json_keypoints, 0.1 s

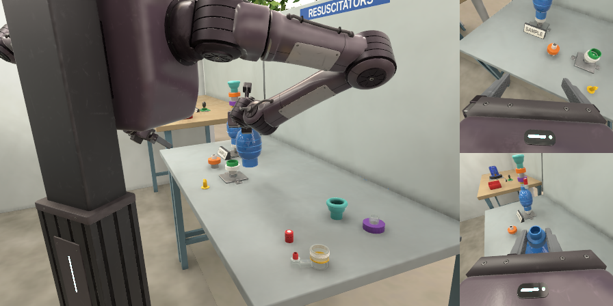R 490 -53 950, 85 41 -34, 44 -90 0, 37. L 455 316 861, 73 -25 -64, -32 -95 0, 110. Base. Camera -484 -562 1172, 82 49 -28, 50 -86 -6
{"right": {"points": [388.3, -102.5, 990.8, 477.4, -27.9, 949.5, 502.1, -79.1, 949.5]}, "left": {"points": [368.4, 345.9, 937.9, 434.6, 254.9, 860.7, 476.3, 378.0, 860.7]}, "base": [0.0, 0.0, 0.000]}

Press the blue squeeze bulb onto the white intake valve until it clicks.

{"right": {"points": [395.6, -73.4, 986.5, 493.7, -14.9, 948.5, 502.4, -33.0, 948.5]}, "left": {"points": [368.5, 345.7, 937.8, 434.7, 254.7, 860.5, 476.4, 377.8, 860.6]}, "base": [0.0, 0.2, 0.000]}
